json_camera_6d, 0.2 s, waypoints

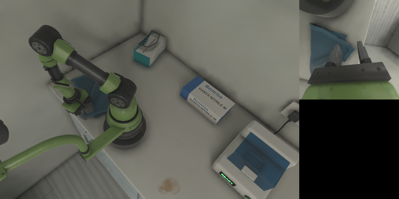R -270 53 860, 25 60 76, -49 76 -44, 43. Camera 809, 6 -55 -83
{"arm": {"position": [-0.270, 0.053, 0.860], "rotation": [0.836, 0.263, -0.481, -0.489, 0.755, -0.437], "gripper": 0.043}}

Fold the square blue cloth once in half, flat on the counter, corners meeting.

{"arm": {"position": [-0.271, 0.057, 0.872], "rotation": [0.831, 0.269, -0.487, -0.496, 0.753, -0.431], "gripper": 0.047}}
